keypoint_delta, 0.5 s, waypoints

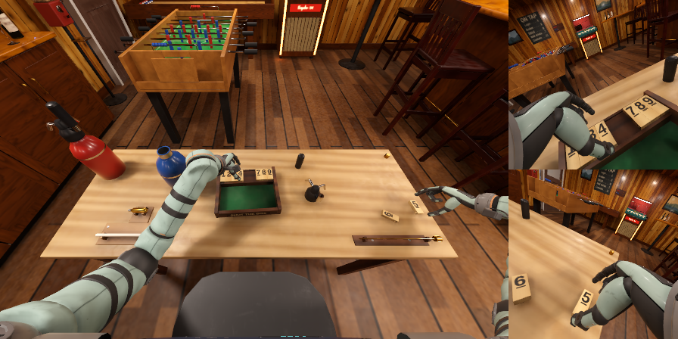R 587 537 257, -42 91 0, 0 0 100, 41, tips 13 3 105, 13 77 106, 5 37 62. L -60 508 378, 41 91 3, 6 1 -100, 38, tips 13 -5 104, 13 -73 105, 5 -37 62. Base. Head 0 46. Camera 581, 0 80 60, 100 0 0

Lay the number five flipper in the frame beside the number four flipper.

R500500501501499494501499503t500500500i500500500m500500499 L401483361466499461518499442t500500500i500500500m500500499 B500500500 E500500
